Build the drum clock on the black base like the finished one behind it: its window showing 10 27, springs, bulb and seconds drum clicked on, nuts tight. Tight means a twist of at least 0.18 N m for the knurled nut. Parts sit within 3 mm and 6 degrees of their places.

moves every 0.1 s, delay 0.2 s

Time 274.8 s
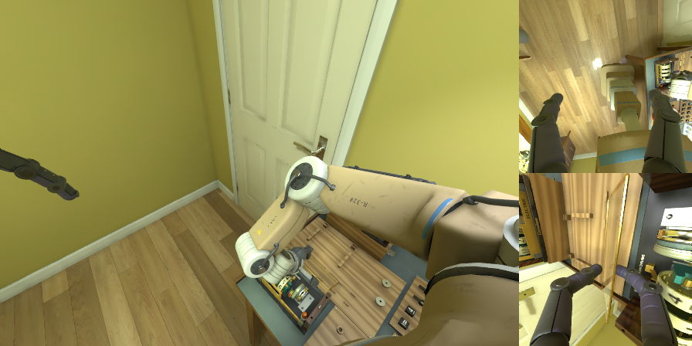C541 R541666336547577543443564448000t500493643i500509643e531570324 L421552293500600500587500550126t500575646i500426647e423482234 E470540

Rt500518490i500474485
Rt500518490
hold
Ri500473484
hold
hold
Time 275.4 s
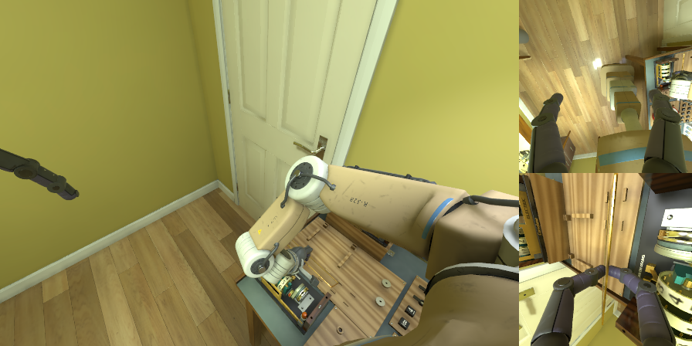C541 R541666336547577543443564448000t500494642i500509643e531570324 L421552293500600500587500550126t500575646i500426647e423482234 E470540

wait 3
R501498499
hold
hold
R501490500e497491502
R502481501e496481506
R507480506e499478509
R514484511e505480510
R520490516e513486511
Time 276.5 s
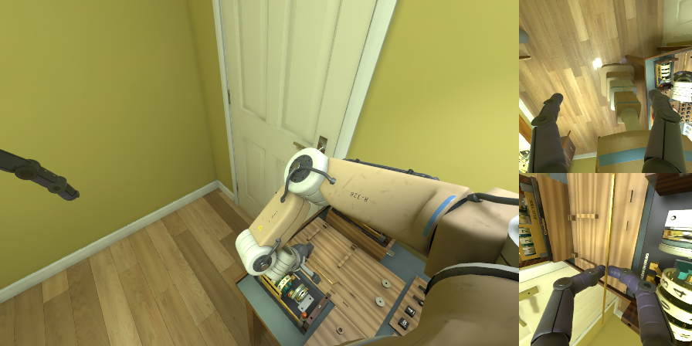C541 R543660338547577543443564448000t500494642i500508643e531564327 L421552293500600500587500550126t500575646i500426647e423482234 E470540

R524495520
R525498521
R525498521
R524498520
R522499519e527498508
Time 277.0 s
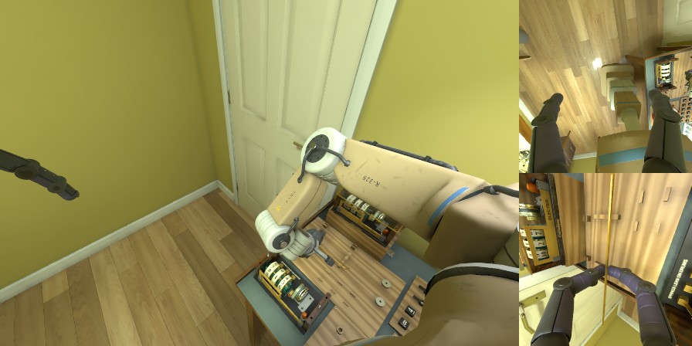C541 R556658350547577543443564448000t500494642i500508643e541559333 L421552293500600500587500550126t500575646i500426647e422482233 E470540

R518502515e526505505
R513504509e520508502
R507502504e510506500
R502500500e503502500
Re499502499
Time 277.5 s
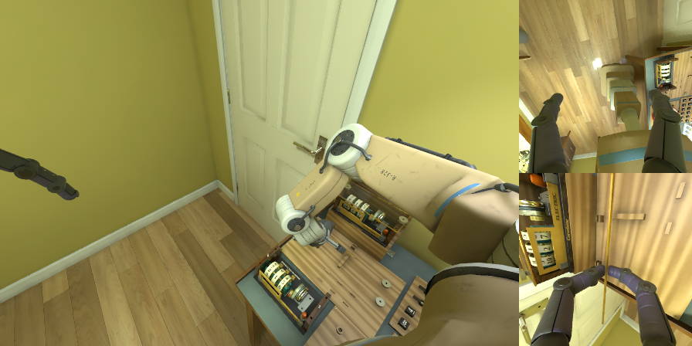C541 R563660356547577543443564448000t500494642i500508643e553560335 L421552293500600500587500550126t500575646i500426647e422482233 E470540

hold
hold
hold
R499500498
R498502498
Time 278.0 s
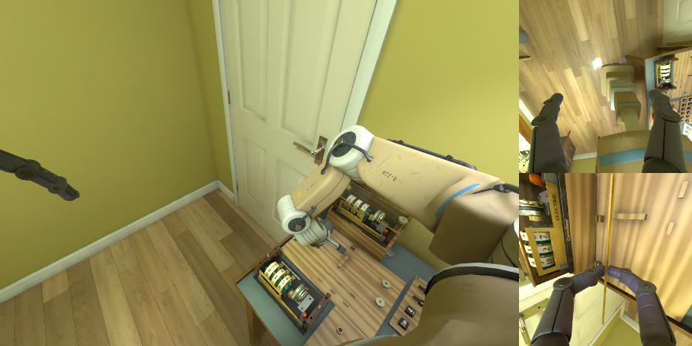C541 R563661356547577543443564448000t500494642i500508643e553560335 L421552293500600500587500550126t500575646i500426647e422482233 E470540

R498504498
R499504498
R500503498e501508498
R500502498
hold
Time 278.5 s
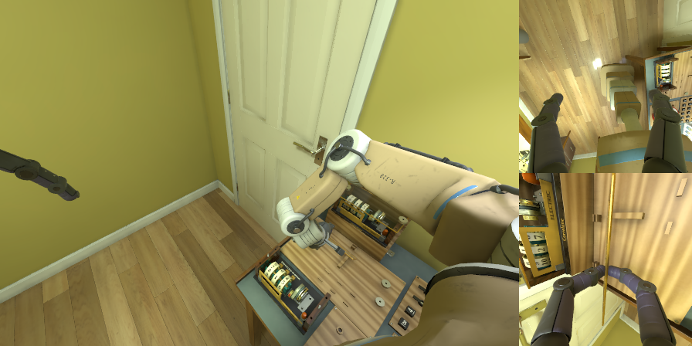C541 R562663356547577543443564448000t500494642i500508643e553563334 L421552293500600500587500550126t500575646i500426647e422482233 E470540

hold
R498498497501500499500
R496498496502500498500
R495500495503500497500
R495503494503501497500
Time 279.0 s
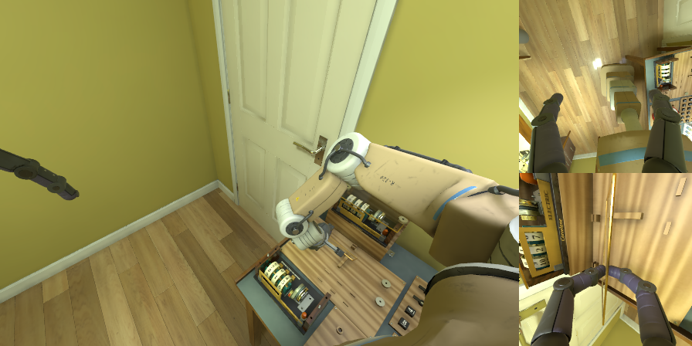C541 R561664355549575545444566450000t500494642i500508643e551564334 L421552293500600500587500550126t500575646i500426647e422482233 E470540

R495504494504500496500
R495504494504500495500
R495504495504500495500
R496504496503500497500t500514493i500479489
R498503497501500500500t500505498i500492497
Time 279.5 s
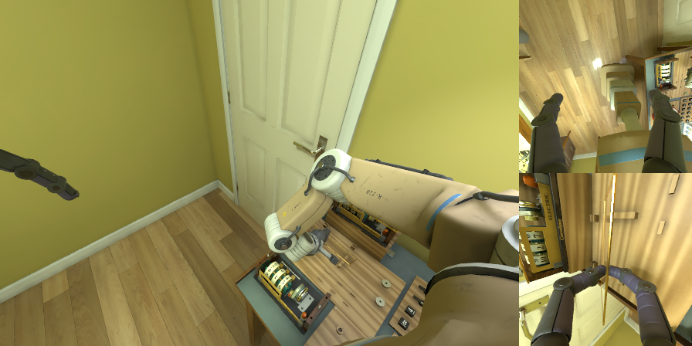C541 R559666353555568549450573454000t500494642i500509643e543572329 L421552293500600500587500550126t500575646i500426647e423482233 E470540

R500501497498500502500t500499500i500501500
R500502498497500504500t500497500i500502500
R499504498496500505500t500500499i500499499
R499505498495500505500t500499500i500500499
R500505499495500506500t500493501i500504500
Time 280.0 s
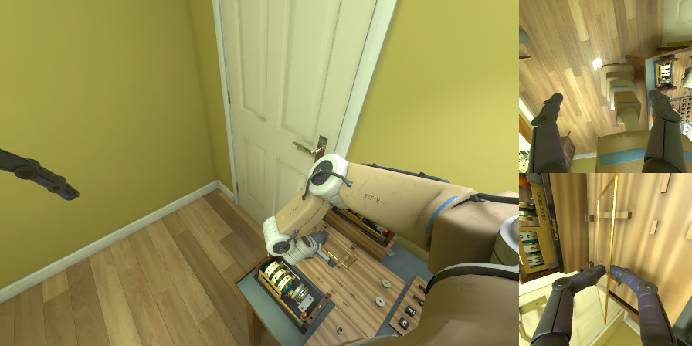C541 R558669352551573546446568451003t500492642i500512644e544572329 L421552293500600500587500550126t500575646i500426647e422482233 E470540

R500506499495500506500t500485502i500511501e518497506
R501506500495500505500t500488503i500512502e520498505
R502506500495500505500t500488502i500516502e518499504
R501505500496500506500t500491501i500515501e517499503
R500505499497500505500t500492500i500515500e516499502
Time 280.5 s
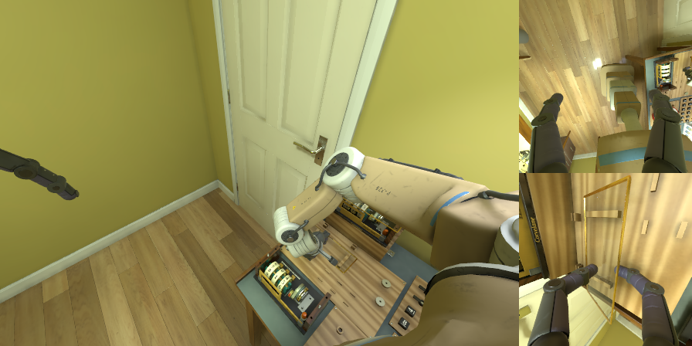C541 R558673352544581539440559446030t500478645i500525646e553570332 L421552293500600500587500550126t500575646i500426647e422482233 E470540

R500504499497500504500e513500501
R499503498t500497501e508502500
R498502496i500501500e503505498
R497500495i500498500e501505498
R495500494i500496501e499504498
